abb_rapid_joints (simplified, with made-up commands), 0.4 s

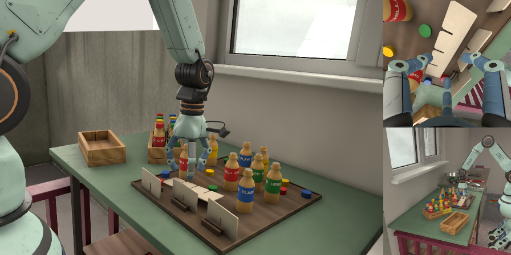R joints -1 25 115 -2 33 -166, 415 3 81, -3 -2 -100, -98 19 2, 61, tips 0 -39 147, 33 19 146, -33 19 146. Torso joints 272. Base. Camera -105 -475 382, 71 65 -26, 68 -73 6
MoveAbsJ [-0.9,25.4,115.4,-2.1,32.8,-166.5], v10, fine, tool0;
g_MoveTo 61.4;
Set_thumb [0.0,-38.8,146.8];
Set_index [33.4,19.4,146.4];
Set_middle [-33.4,19.4,146.4];
Set_torso [271.8];
Set_base [0.0,0.0,0.0];

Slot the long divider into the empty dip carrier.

MoveAbsJ [-0.9,29.0,112.0,-3.6,34.1,-170.5], v60, fine, tool0;
Set_thumb [0.0,-38.0,146.8];
Set_index [33.7,19.6,146.5];
Set_middle [-33.7,19.6,146.5];
Set_base [-0.2,0.0,0.0];
